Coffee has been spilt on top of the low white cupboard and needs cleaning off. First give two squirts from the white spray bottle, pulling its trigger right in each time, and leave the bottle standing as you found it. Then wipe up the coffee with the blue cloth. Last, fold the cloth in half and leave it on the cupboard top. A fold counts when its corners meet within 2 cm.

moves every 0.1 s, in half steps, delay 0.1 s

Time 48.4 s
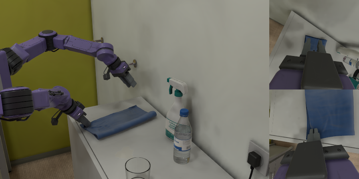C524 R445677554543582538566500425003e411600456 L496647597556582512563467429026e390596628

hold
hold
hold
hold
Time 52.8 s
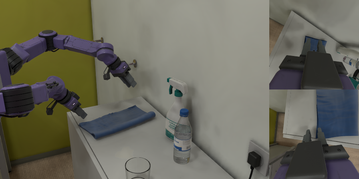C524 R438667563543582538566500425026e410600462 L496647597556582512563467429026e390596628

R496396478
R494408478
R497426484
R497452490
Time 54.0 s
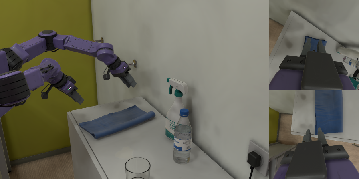C524 R437650559543582538566500425026e410587455 L496647597556582512563467429026e390596628

R488602508e503556516
R488604508e502560517
R491588504
R493568504
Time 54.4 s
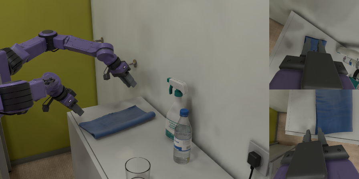C524 R435666560543582538566500425026e411596458 L496647597556582512563467429026e390596628

R496550500
R498540501
R499536498
R500530500
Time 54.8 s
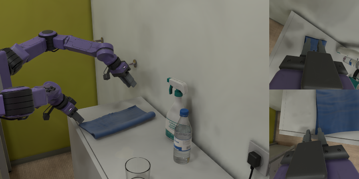C524 R435675560543582538566500425026e410601460 L496647597556582512563467429026e390596628

R500520500
hold
R497506499
hold
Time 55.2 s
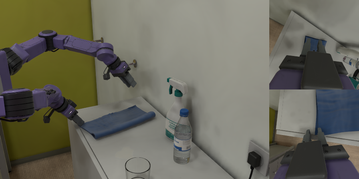C524 R435677560544581538566500425026e410603461 L496646597556582512563467429026e390596628

hold
R499490498
R499472498
R500450500
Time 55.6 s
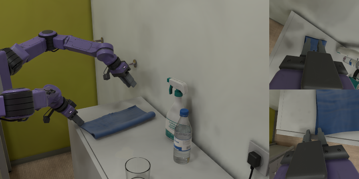C524 R435677560544582538566499425026e410603461 L496647597556582512563467429026e390596628

R502432499
R505412496
R506400490
R506394490e501450475
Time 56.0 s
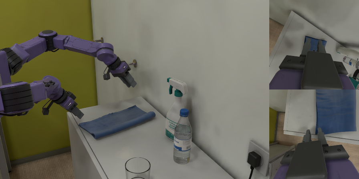C524 R435665560543582538566500425026e410597459 L496647597556582512563467429026e390596628

R506398490
R506416490
R505438493
R505466496
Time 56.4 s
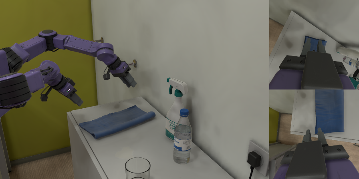C524 R436649558543582538566500425026e410589455 L496647597556582512563467429026e390596628

R502484499
hold
hold
hold
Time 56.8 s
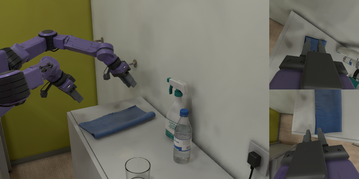C524 R437646558543582538566500425026e410587454 L496647597556582512563467429026e390596628

hold
hold
hold
hold
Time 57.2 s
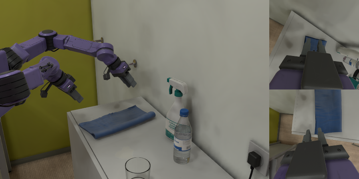C524 R437646558543582538566500425026e410587454 L496647597556582512563467429026e390596628

hold
hold
hold
hold
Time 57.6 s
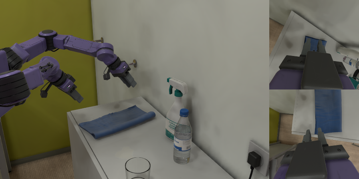C524 R437646558543582538566500425026e410587454 L496647597556582512563467429026e390596628

hold
hold
hold
hold
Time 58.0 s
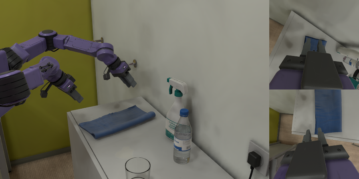C524 R437646558543582538566500425026e410587454 L496647597556582512563467429026e390596628

done
